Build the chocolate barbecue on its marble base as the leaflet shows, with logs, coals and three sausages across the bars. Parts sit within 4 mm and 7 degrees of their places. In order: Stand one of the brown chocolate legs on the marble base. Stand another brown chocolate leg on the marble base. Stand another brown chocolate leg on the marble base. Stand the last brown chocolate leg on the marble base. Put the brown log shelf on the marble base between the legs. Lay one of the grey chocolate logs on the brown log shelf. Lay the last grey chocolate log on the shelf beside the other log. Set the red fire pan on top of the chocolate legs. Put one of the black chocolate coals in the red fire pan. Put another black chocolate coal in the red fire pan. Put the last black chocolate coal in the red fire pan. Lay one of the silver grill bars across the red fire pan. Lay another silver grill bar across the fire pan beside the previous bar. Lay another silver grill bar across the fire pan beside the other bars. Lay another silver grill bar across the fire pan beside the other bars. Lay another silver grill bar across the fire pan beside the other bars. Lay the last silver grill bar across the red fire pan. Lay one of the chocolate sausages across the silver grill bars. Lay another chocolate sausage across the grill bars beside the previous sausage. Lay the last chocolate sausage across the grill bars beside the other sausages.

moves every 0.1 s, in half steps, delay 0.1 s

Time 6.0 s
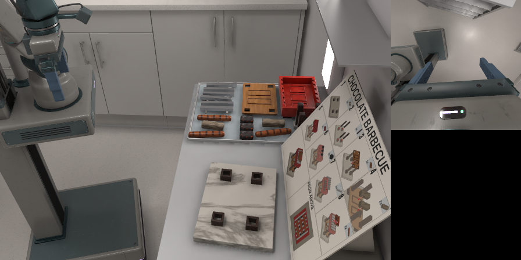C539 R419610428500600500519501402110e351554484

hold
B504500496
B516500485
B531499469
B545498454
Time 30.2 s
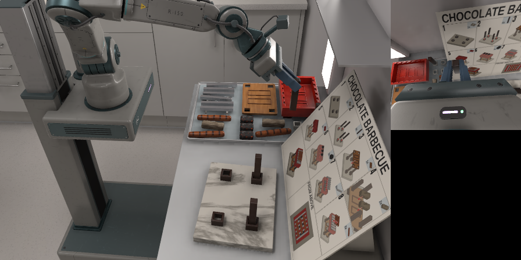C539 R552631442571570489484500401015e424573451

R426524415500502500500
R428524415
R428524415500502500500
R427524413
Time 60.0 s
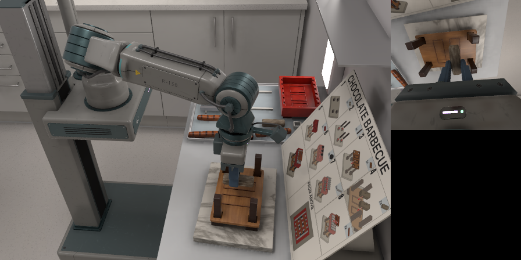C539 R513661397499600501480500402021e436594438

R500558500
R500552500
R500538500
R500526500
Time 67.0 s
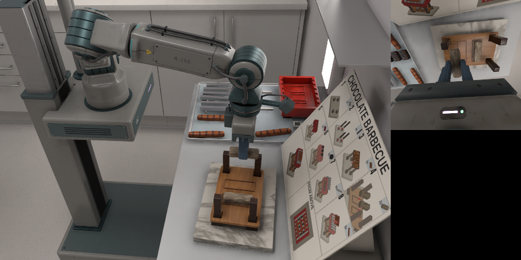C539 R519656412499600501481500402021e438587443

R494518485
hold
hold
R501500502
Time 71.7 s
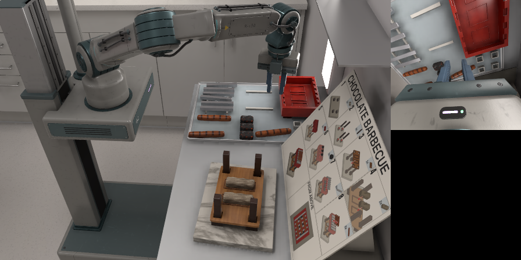C539 R554665494499600500595501469026e472594458

R540512551500470500500
R524512535500478500500
R511508516500488500500
hold
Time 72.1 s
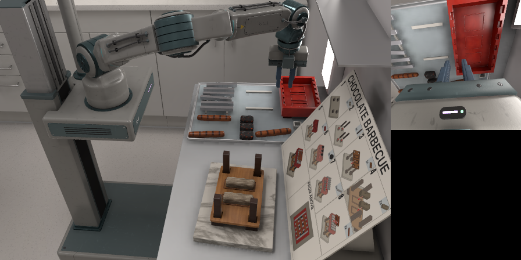C539 R561667503499600499599501488026e483599465

hold
hold
R500516500
R498534501
R498550501
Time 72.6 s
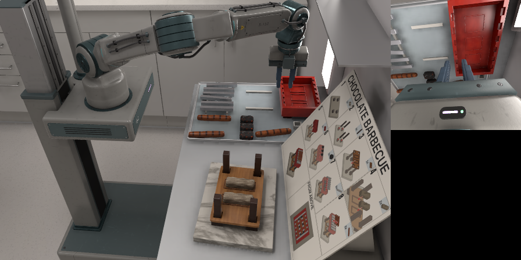C539 R561668503499600499599501488026e483600465

R500554500
R500550500
R500540500
R500522500
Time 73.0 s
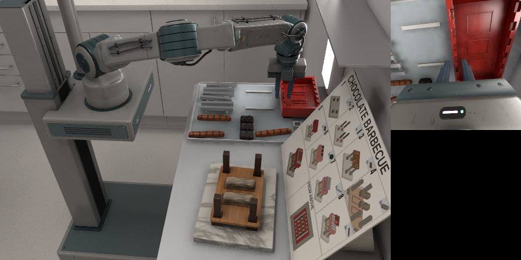C539 R561679503499600500599501488026e485605464

R500508500
hold
R498498499502500499474
hold
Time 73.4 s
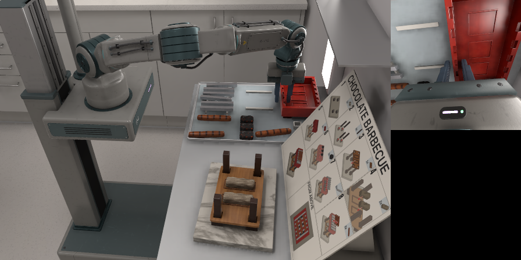C539 R561682504499600500599501488026e485606464

R500500500
hold
hold
hold
R500484500
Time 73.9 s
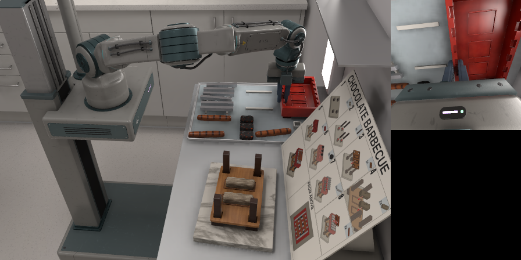C539 R561682503499600500599501488010e485606463

R499464496
R492432488499500498500
R481408478
R468404468499502498500
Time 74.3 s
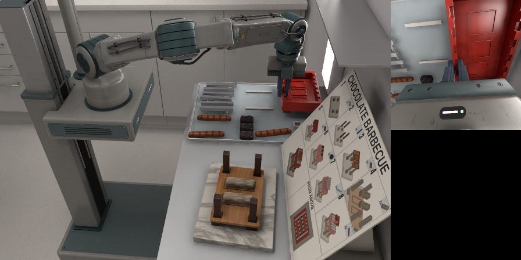C539 R560673502498600500599502488010e483603463

R456416456
R440442444
R429464435501504498500
R429480427
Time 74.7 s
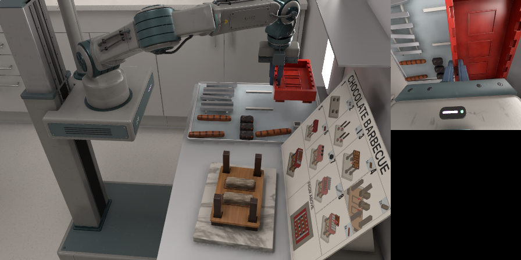C539 R548658490499600500599501487010e468591456

R435486419
R444488414500502500500
R449486409
R453484407
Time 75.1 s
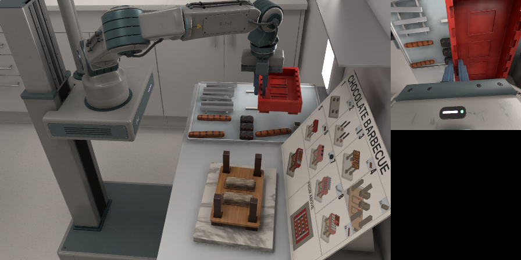C539 R537655475499600500599501485010e456589449

R454486405499502498500
R458486404
R460484405499504498500
R460484405e447512476
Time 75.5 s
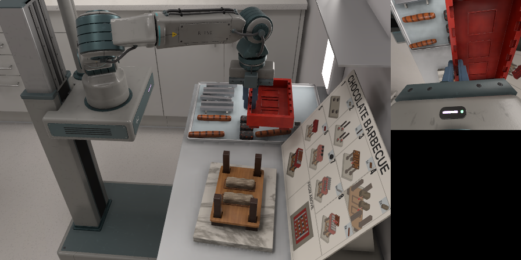C539 R527653456499600500599501484010e442588443

R458486404e450514477
R458486404502502499500
R458484406
R458486406499502498500
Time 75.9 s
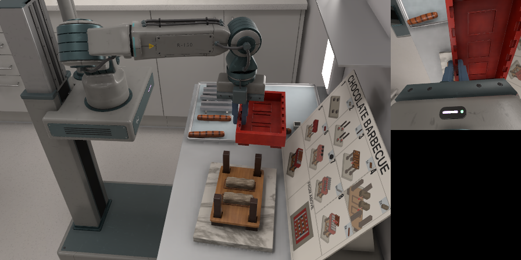C539 R519650436499600501598501483010e432591439

R458486404499502498500
R458488404
R460490405499502498500
R458496406
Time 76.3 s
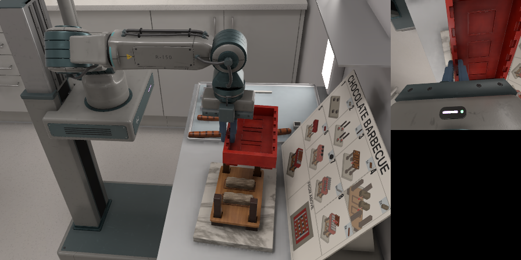C539 R510648417499600501598501482010e425593436

R460500412499502498500
R468506430
R477510455
R490506480
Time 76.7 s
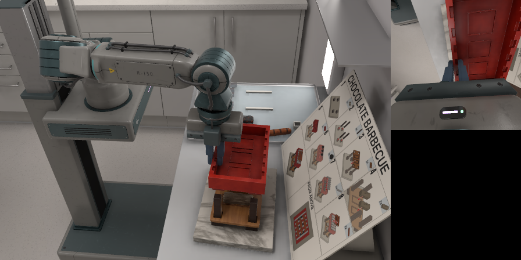C539 R502650399499600501598501481010e422597434

R496500495
hold
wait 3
R501496502
hold
